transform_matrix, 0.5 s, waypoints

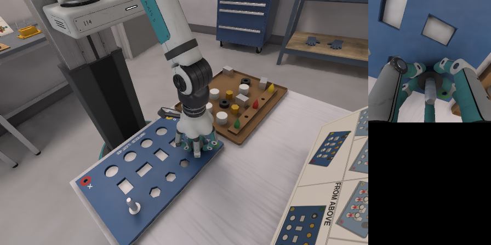R 631 -57 38, 0 0 -100, 50 87 0, 35, tips 0 -25 146, 24 -8 147, 16 21 146, -15 21 146, -23 -7 146. Camera 874 -326 513, -51 48 -71, 74 67 -8
matrix: -0.866 0.500 0.004 0.631 0.500 0.866 0.001 -0.057 -0.003 0.003 -1.000 0.038; gripper: 0.035; thumb: 0.000 -0.025 0.146; index: 0.024 -0.008 0.147; middle: 0.016 0.021 0.146; ring: -0.015 0.021 0.146; little: -0.023 -0.007 0.146

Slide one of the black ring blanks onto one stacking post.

gripper: 0.039; thumb: 0.000 -0.028 0.146; index: 0.027 -0.009 0.146; middle: 0.017 0.023 0.146; ring: -0.017 0.024 0.146; little: -0.026 -0.008 0.145
